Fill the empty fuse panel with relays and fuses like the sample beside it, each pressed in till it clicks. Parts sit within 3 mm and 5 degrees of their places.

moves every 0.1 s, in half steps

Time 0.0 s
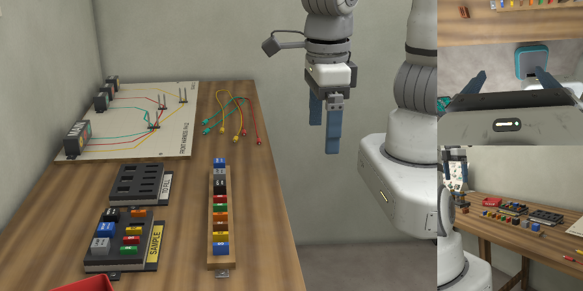C524 R541583434501600500497500600110e600484493

R500500500500500500460
R488506508500500500460
R471518523500500500460
R447532537500500500460
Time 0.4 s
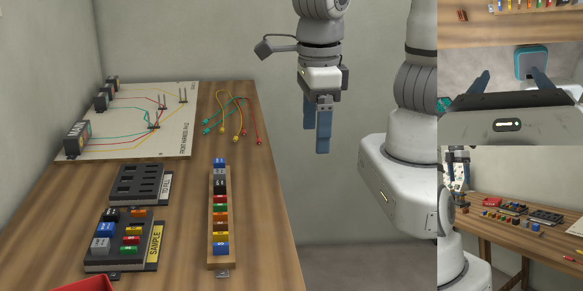C524 R537585437501600500497500600089e599484493

R429542550500502500460
R419548558500502500460
R418550560500502502460
R418550560500500502460
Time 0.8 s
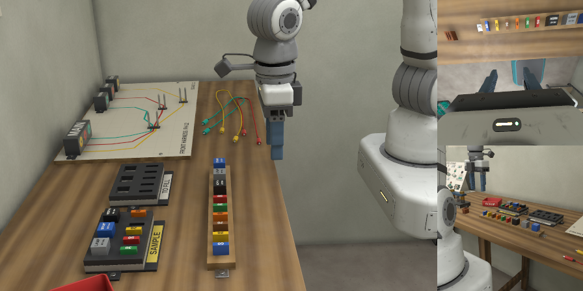C524 R520595449501600500498500600053e589486490

R416550560500500502465
R417548558
R419546556502502502500
R429542552
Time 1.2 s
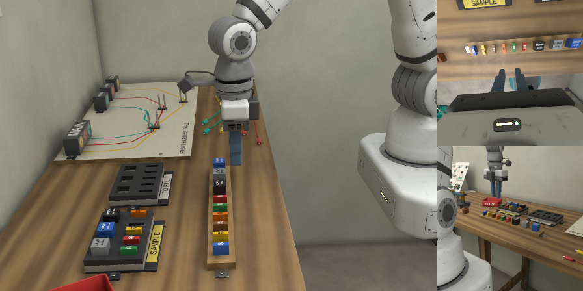C524 R503605461501600500499500600022e575490488

R441536544
R457526531
R471516521
R482508512
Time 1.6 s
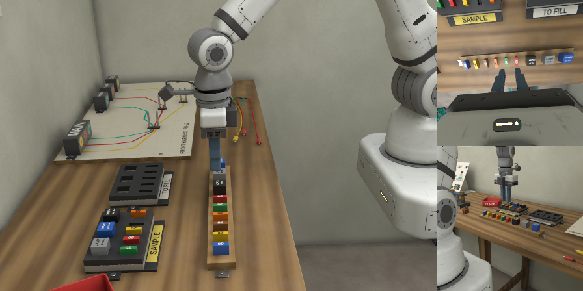C524 R495611467500600500499500600022e566494489

hold
R500502500
hold
hold
hold
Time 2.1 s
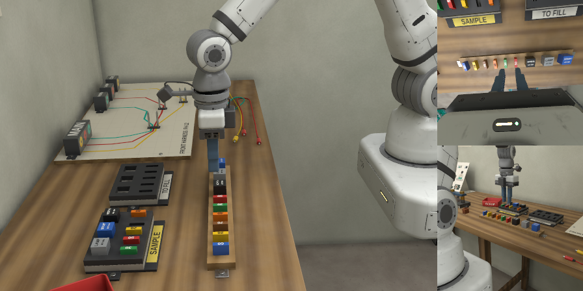C524 R494611467500600500499500600022e565495489

R506520492
R510544484
R512568482
R510576484498502500500
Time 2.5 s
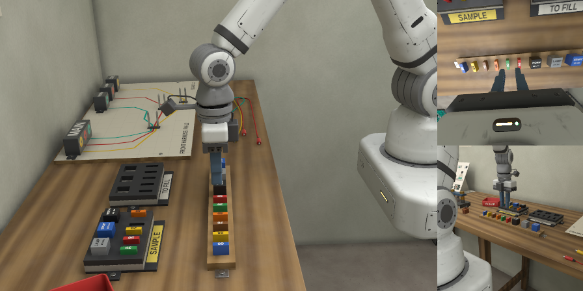C524 R496619464500600501499499600022e561497487

R508568490
R502552494
R502536498
R500522500
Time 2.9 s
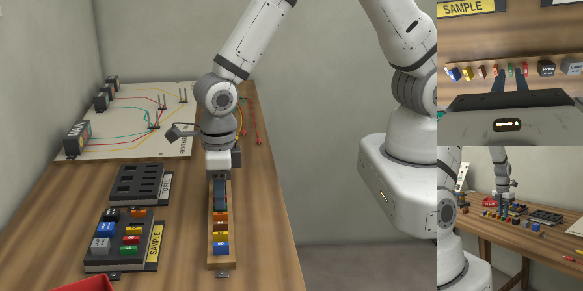C524 R497631463500600500500500600022e555502484

R500512500
hold
hold
hold
hold
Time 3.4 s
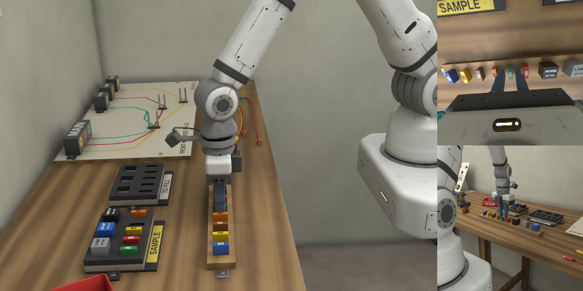C524 R497633463500600500500500600022e554502483

R500500500500500500478
hold
hold
hold
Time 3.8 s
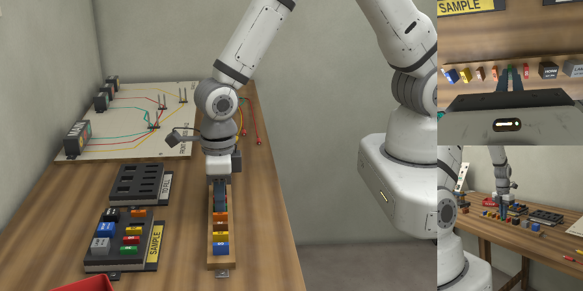C524 R497633463500600500500500600008e554502483

hold
hold
R500492500
R502480500
R496464504
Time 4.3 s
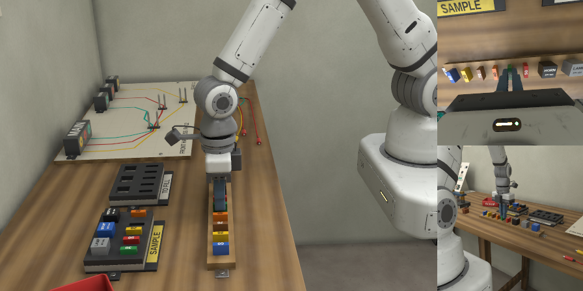C524 R497631463500600500500500600008e555502484

R486452508
R464452519
R441460532
R423474542
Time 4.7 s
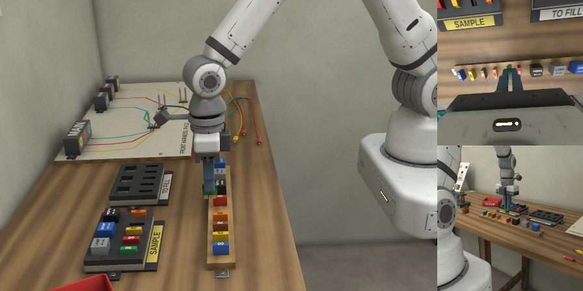C524 R490622467500600499500501600008e556500487

R415486546
R413496546
R413500546502500502500
R415504546
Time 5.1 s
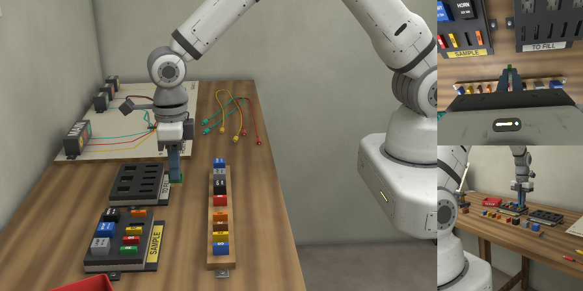C524 R472620476501600500500500600008e546507491

R421506544
R435514536
R453522525
R472522515
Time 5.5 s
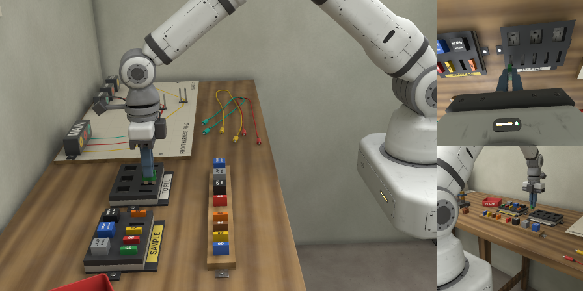C524 R458623484500600500500500600008e537515494

R488516506
R498510500
R500506498
hold
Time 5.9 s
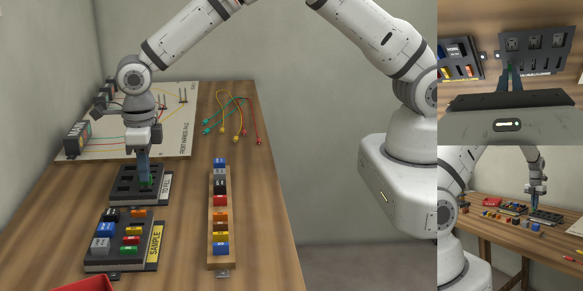C524 R456626484500600500500500600008e535517494

hold
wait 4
R500506500
R500512498
R500516498
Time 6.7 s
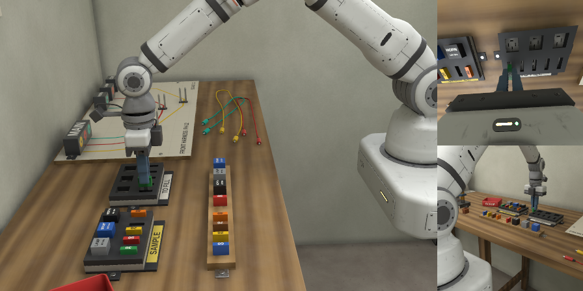C524 R456627484500600500500500600008e534518494

R500516498
R500518500
R500520500
R502524500
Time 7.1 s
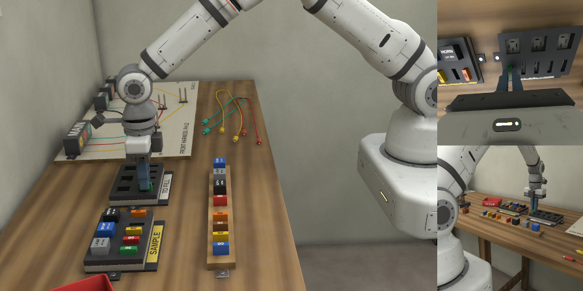C524 R456631484500600500500500600008e533519494

R502530500
R502538500
R502544500
R502542500
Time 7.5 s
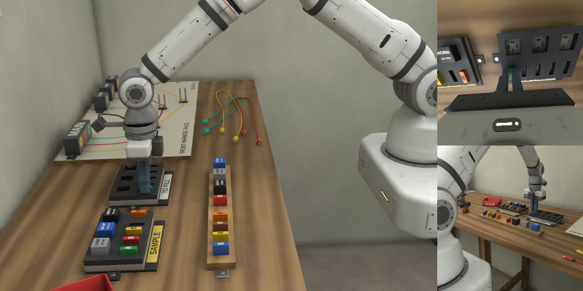C524 R456633484499600500500500600008e532521494

R502538500
R502528500
R502514500
R502504500
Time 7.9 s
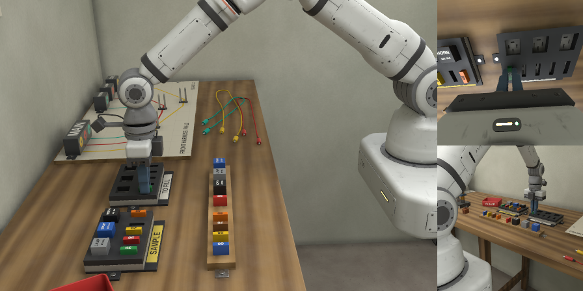C524 R456633484499600500500500600008e532521494

R502496500
R502494500
hold
hold
R502496500500500498514
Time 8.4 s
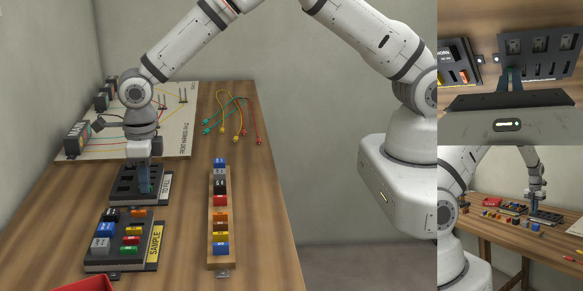C524 R456633484499600500500500600008e533520494

R502498500
hold
hold
hold
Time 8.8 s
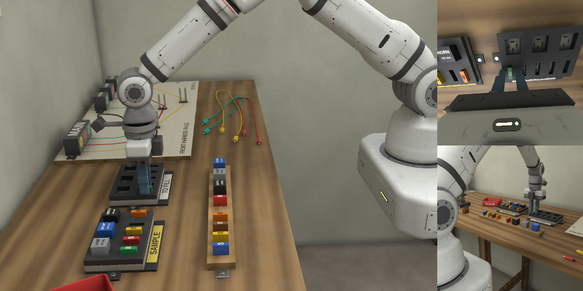C524 R456632484500600500500500600022e533520494

R500498500
R502488500
R506478500
R524472493
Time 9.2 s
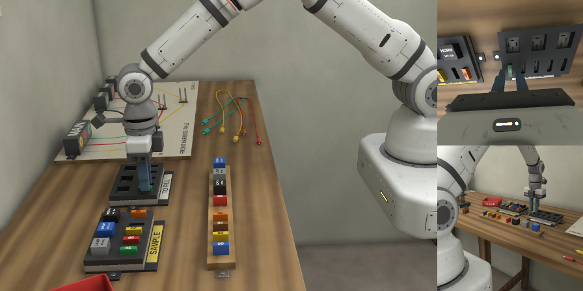C524 R457629484500600500500500600022e534519494

R546470485
R573476476
R591486472
R601496469
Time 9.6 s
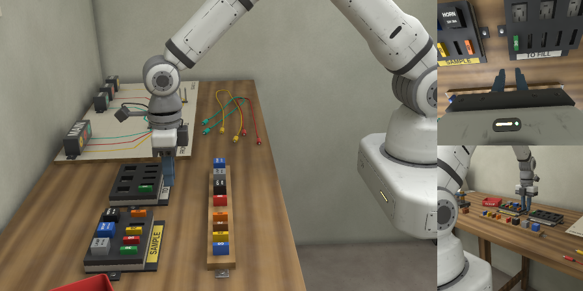C524 R473625479500600500500500600022e543509492

R601500469
R599506469
R591514472
R569522478
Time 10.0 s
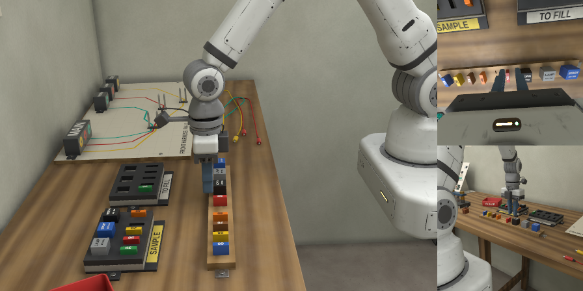C524 R493627473500600500500500600022e554501489

R546528487
R522528493
R506522498
R500512500
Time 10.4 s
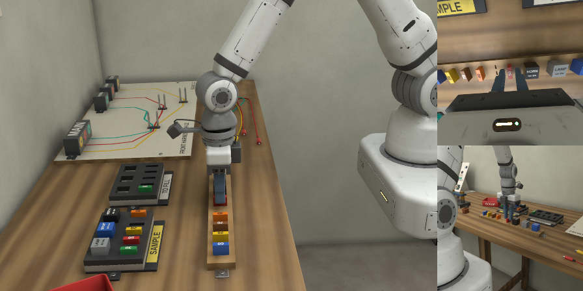C524 R497632472500600500500500600022e555501488

R500506500
hold
hold
hold
R500498500500500500478
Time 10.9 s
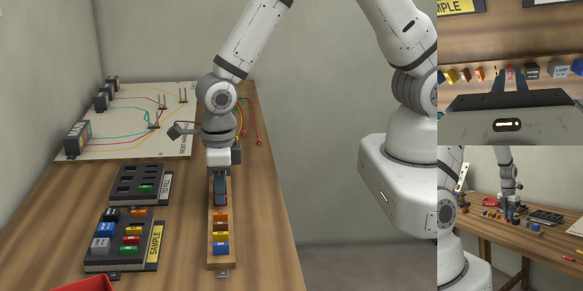C524 R497633472500600500500500600022e554501488

hold
hold
R500500500
hold
hold
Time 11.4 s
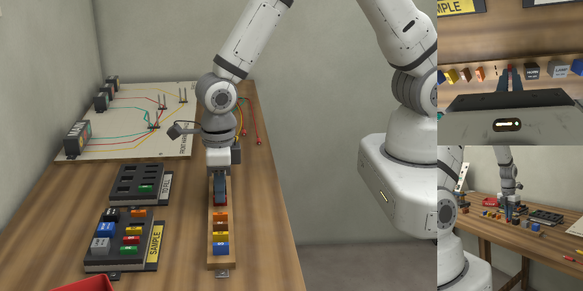C524 R497633472500600500500500600008e554501488

R500492500
R500480500
R492464506
R474452515
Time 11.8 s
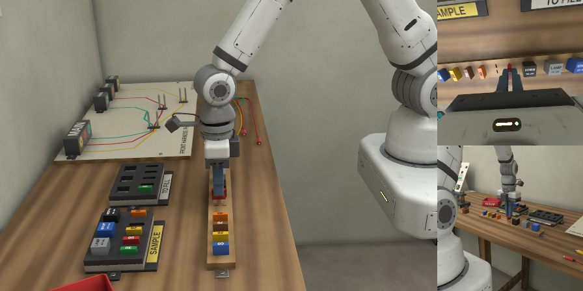C524 R496627472500600500500500600008e556500489

R449452527
R421466540
R403482549
R395492551
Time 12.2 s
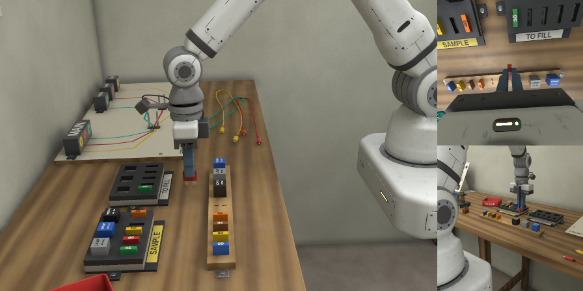C524 R479621481501600500500500600008e552502493

R397500551
R401506551
R415514544
R437522532
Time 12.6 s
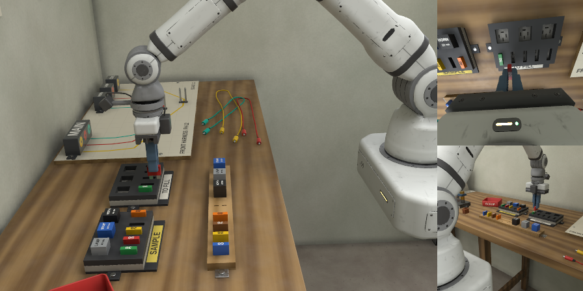C524 R459623490501600500500500600008e539513497

R462526519
R484524508
R498516502
R502508500
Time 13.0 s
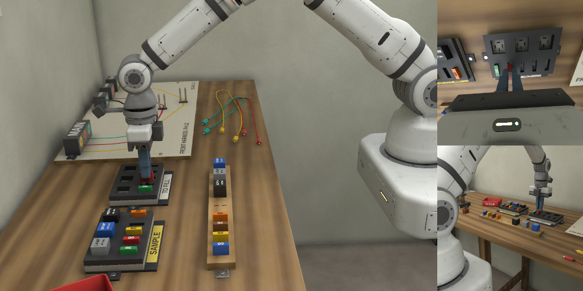C524 R456628492500600500500500600008e534518498

hold
hold
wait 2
R500506498
R500512498
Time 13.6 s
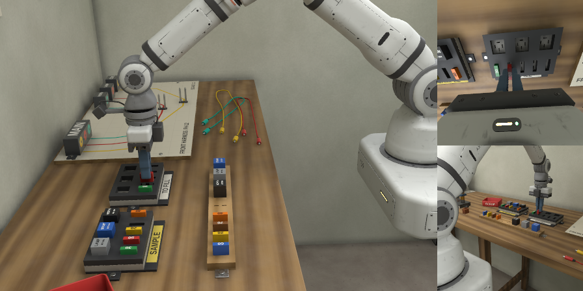C524 R456628492500600500500500600008e534518498

R500518500
R500520500
R500524500
R500532500
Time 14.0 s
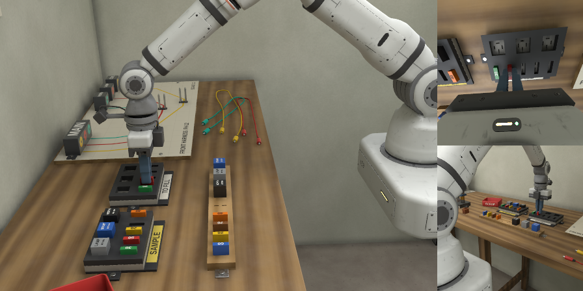C524 R456631492500600500500500600008e533519498

R500540500
R500548500
R500548500
hold
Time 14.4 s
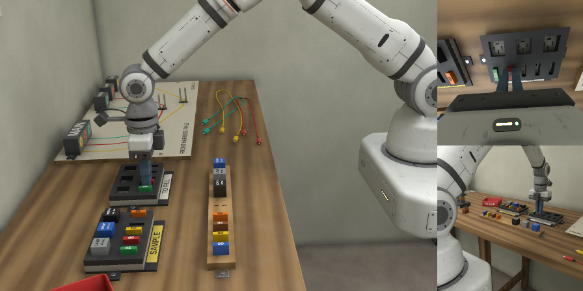C524 R456632492499600500500500600008e532520498

R502530500
R502516500
R502506500
R502498500
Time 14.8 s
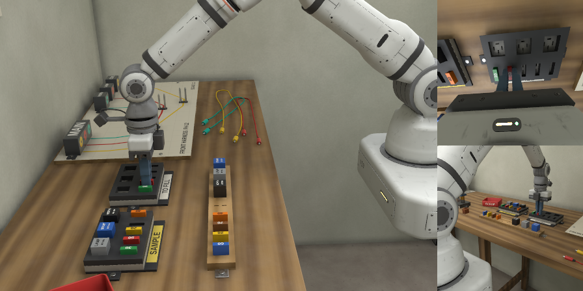C524 R456632492499600500500500600008e533520498

R502496500
hold
hold
R502496500500500498514
R502498500
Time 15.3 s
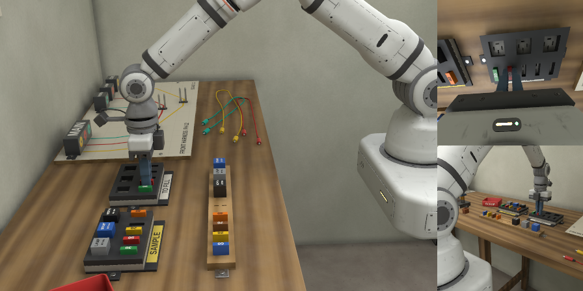C524 R456632492499600500500500600009e533520498

hold
hold
R500500500
R500496500
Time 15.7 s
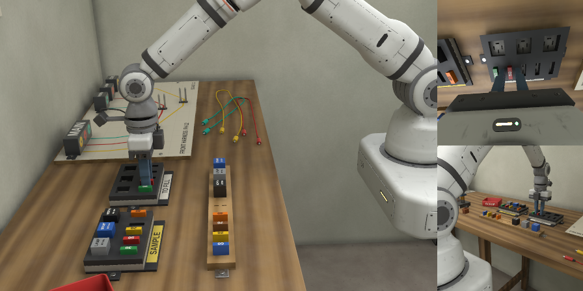C524 R456632492500600500500500600022e533520498

R500488500
R502480498
R515472480
R533468459
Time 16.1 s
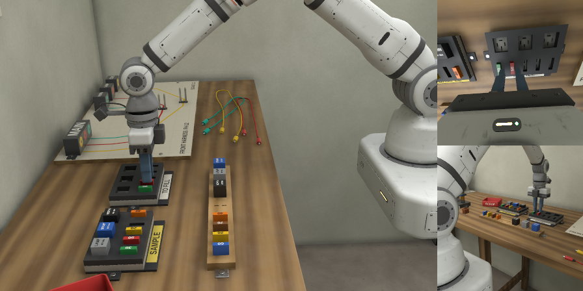C524 R458628489500600500500500600022e535518497

R550476435
R560486418
R566496410
R568498410
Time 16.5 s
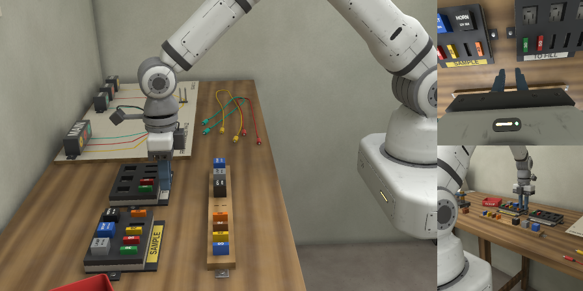C524 R471625472500600500500500600022e543510490

R568500412
R566500412
R566500412
R568502412
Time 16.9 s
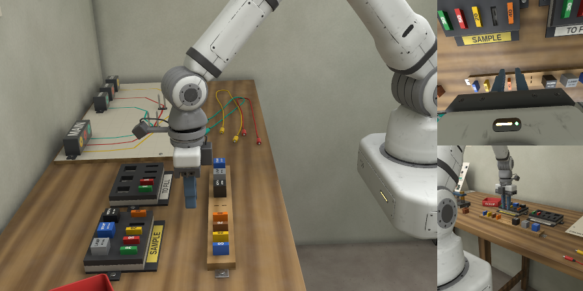C524 R485625454500600501500499600022e550506481

R566506414
R560512418498500500500
R546524439
R531530459
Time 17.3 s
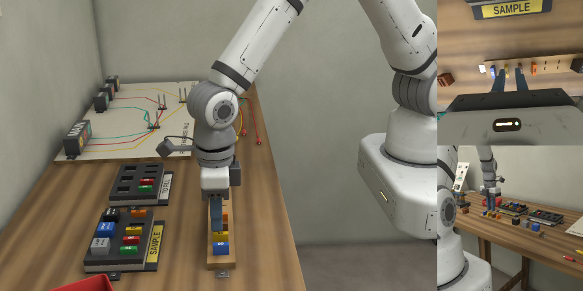C524 R496629439500600500500500600022e555505473

R516530482
R504520494
R500512500
hold
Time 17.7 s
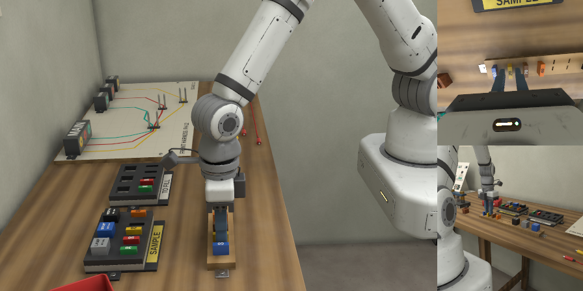C524 R497633438500600500500500600022e554507471

hold
hold
hold
R500500500500500500478
hold
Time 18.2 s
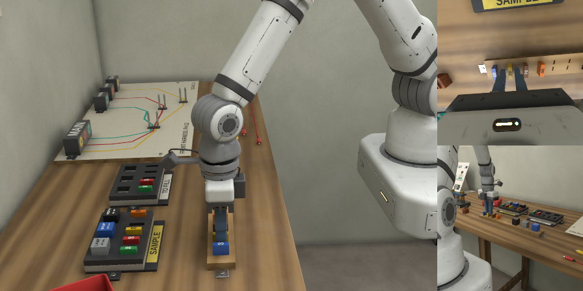C524 R497633438500600500500500600015e554507471

hold
hold
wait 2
R500492500
R500480500
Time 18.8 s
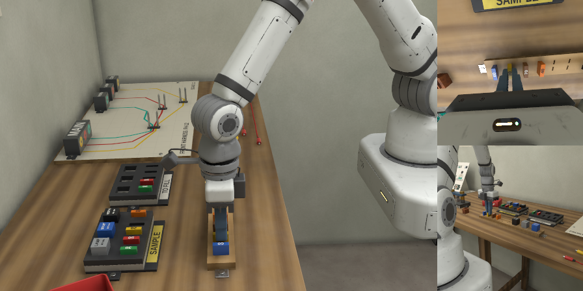C524 R497632438500600500500500600008e554507471

R496464506
R487452520
R471454543
R458466567
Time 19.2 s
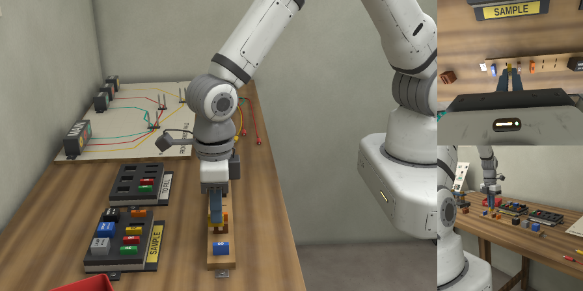C524 R494624442500600500500500600008e556503475

R448480583
R442490590
R440496590
R442500590
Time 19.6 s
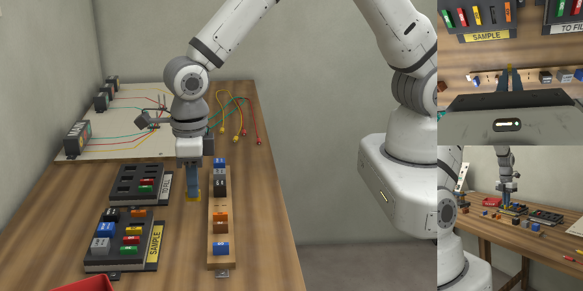C524 R482621460500600499500501600008e552504484

R442500590
R442500590
R442500590
R442500590
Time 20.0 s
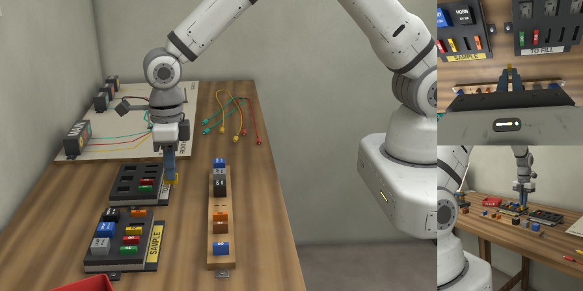C524 R470621479500600499500501600008e545508492

R444502587
R444508583
R454514571
R465522551
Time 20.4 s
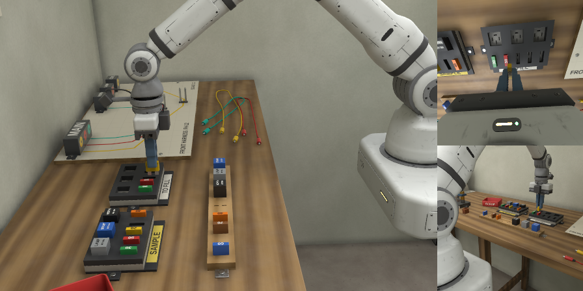C524 R459623496500600499500501600008e538514500

R481524529
R490522512
R498516502
R502508500
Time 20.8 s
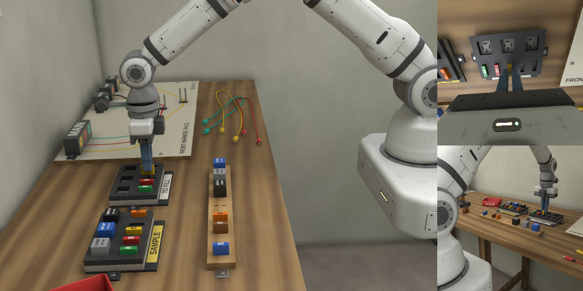C524 R456627500500600500500500600008e534517502

hold
hold
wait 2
R500506500
R500512500
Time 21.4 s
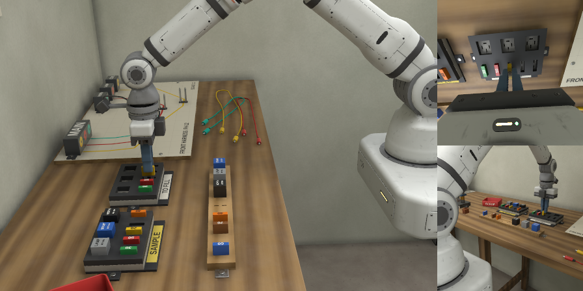C524 R456628500500600500500500600008e534518502

R500518500
R502520500
R502526500
R502532500
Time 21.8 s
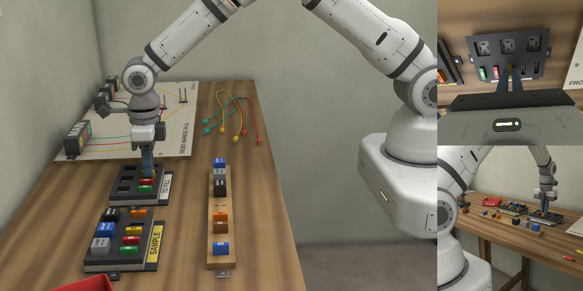C524 R456631500499600499500501600008e533519502

R500540500
R500548500
R500546500
R502540500
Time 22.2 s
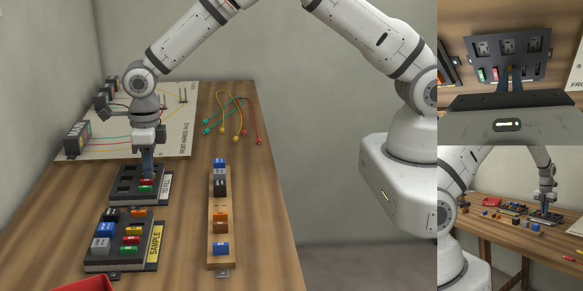C524 R456632500499600500500500600008e532520502

R502528500
R502516500
R502506500
R502498500
